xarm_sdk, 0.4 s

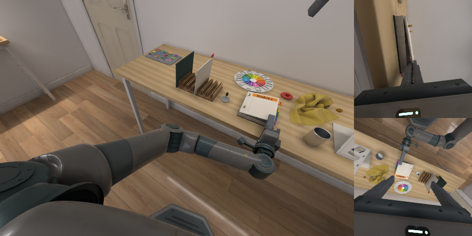R 555 -199 435, 27 18 -94, -3 98 18, 128. L 647 -249 41, 97 -22 0, 2 10 99, 3. Base. Head 19 49. Camera 129 23 511, 62 21 -76, 32 -95 0
right.set_servo_cartesian([554.8, -199.3, 435.2, 169.1, 15.8, 178.8])
right.set_gripper_position(850)
left.set_servo_cartesian([646.8, -248.5, 41.3, 90.1, 6.0, 77.1])
left.set_gripper_position(21)
base.move(0.0, 0.0, 0.0)
head.move(18.9, 49.0)

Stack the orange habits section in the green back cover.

right.set_servo_cartesian([554.7, -199.4, 435.2, 169.1, 15.8, 178.8])
left.set_servo_cartesian([646.7, -247.7, 47.5, 90.4, 8.4, 77.2])
left.set_gripper_position(147)
base.move(0.2, 0.0, 0.0)
